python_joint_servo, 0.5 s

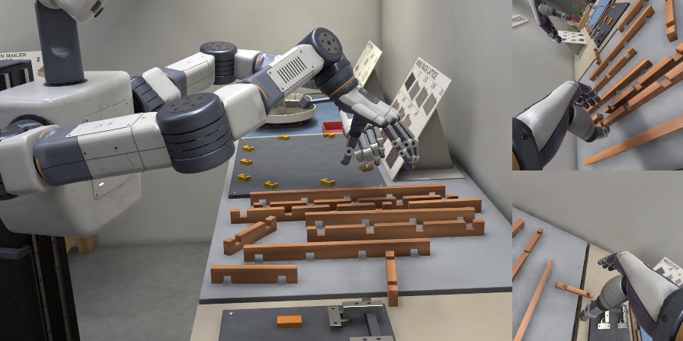R joints 99 2 -80 74 -119 90 -110, 618 92 232, 0 0 -100, 100 0 0, 96, tips 15 -12 123, 21 106 124, 4 106 125, -13 107 122, -28 104 102. L joints -49 100 41 87 139 -57 -88, 528 451 116, 28 -2 -96, -31 95 -11, 51, tips 15 -14 124, 21 -80 126, 4 -80 125, -12 -81 122, -27 -83 109. Torso joints 650. Base. Camera 807 -1104 598, -32 90 -30, 95 32 -6
right.servo_j([1.732, 0.035, -1.404, 1.291, -2.076, 1.569, -1.926])
right.gripper.move(0.096)
right.move_thumb(0.015, -0.012, 0.123)
right.move_index(0.021, 0.106, 0.124)
right.move_middle(0.004, 0.106, 0.125)
right.move_ring(-0.013, 0.107, 0.122)
right.move_little(-0.028, 0.104, 0.102)
left.servo_j([-0.858, 1.751, 0.719, 1.511, 2.420, -1.002, -1.542])
left.gripper.move(0.051)
left.move_thumb(0.015, -0.014, 0.124)
left.move_index(0.021, -0.080, 0.126)
left.move_middle(0.004, -0.080, 0.125)
left.move_ring(-0.012, -0.081, 0.122)
left.move_little(-0.027, -0.083, 0.109)
torso.move(0.650)
base.move(0.000, 0.000, 0.000)

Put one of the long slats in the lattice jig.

left.servo_j([-1.011, 1.791, 0.705, 1.466, 2.551, -0.925, -1.748])
left.gripper.move(0.052)
left.move_index(0.021, -0.081, 0.125)
